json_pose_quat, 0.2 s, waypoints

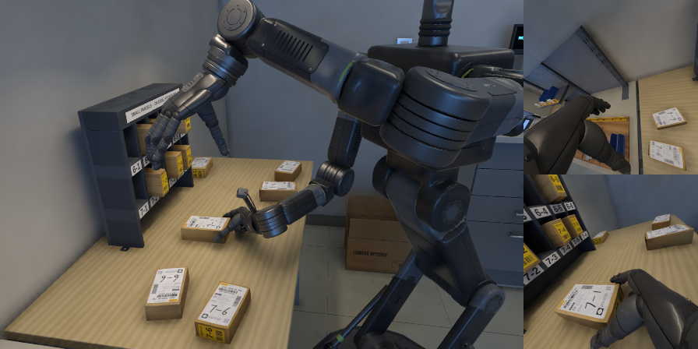R 454 -251 831, 71 -41 -57, -50 -87 0, 96, tips 16 -12 123, 24 106 124, 6 106 126, -10 41 66, -22 39 60. L 566 95 1203, 0 0 -100, -100 0 0, 96, tips 15 12 123, 21 -106 124, 4 -106 125, -13 -107 122, -28 -104 102. Base. Camera 641 686 1412, -30 -87 -40, -94 33 -3
{"right": {"position": [0.454, -0.251, 0.831], "rotation": [0.120, 0.856, -0.227, 0.449], "gripper": 0.096, "thumb": [0.016, -0.012, 0.123], "index": [0.024, 0.106, 0.124], "middle": [0.006, 0.106, 0.126], "ring": [-0.010, 0.041, 0.066], "little": [-0.022, 0.039, 0.060]}, "left": {"position": [0.566, 0.095, 1.203], "rotation": [0.000, 0.707, -0.707, -0.001], "gripper": 0.096, "thumb": [0.015, 0.012, 0.123], "index": [0.021, -0.106, 0.124], "middle": [0.004, -0.106, 0.125], "ring": [-0.013, -0.107, 0.122], "little": [-0.028, -0.104, 0.102]}, "base": [0.000, 0.000, 0.000]}

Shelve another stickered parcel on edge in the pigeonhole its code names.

{"right": {"position": [0.453, -0.251, 0.831], "rotation": [0.119, 0.858, -0.227, 0.445], "gripper": 0.063, "thumb": [0.015, 0.009, 0.124], "index": [0.023, 0.090, 0.126], "middle": [0.006, 0.090, 0.125], "ring": [-0.010, 0.041, 0.065], "little": [-0.021, 0.039, 0.060]}, "left": {"position": [0.566, 0.095, 1.202]}, "base": [0.000, -0.001, 0.000]}
